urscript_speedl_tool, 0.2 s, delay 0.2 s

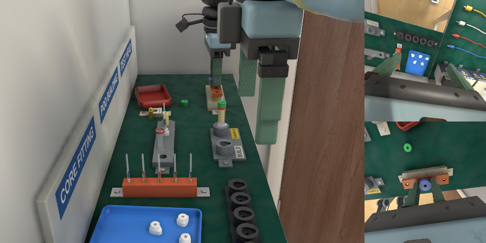R 81 343 899, 0 100 0, -8 0 100, 27. L 81 183 391, 0 100 0, 1 0 -100, 110. Base. Camera 1206, 0 46 89, 100 1 0

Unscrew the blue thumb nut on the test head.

speedl(in_tool([0.000, 0.000, 0.000, 0.00, 0.00, -2.10]), a=5) # right
rq_move(207) # right
speedl(in_tool([0.000, 0.000, 0.000, 0.00, 0.00, 0.00]), a=5) # left
rq_move(0) # left
set_base([0.000, 0.000, 0.00])
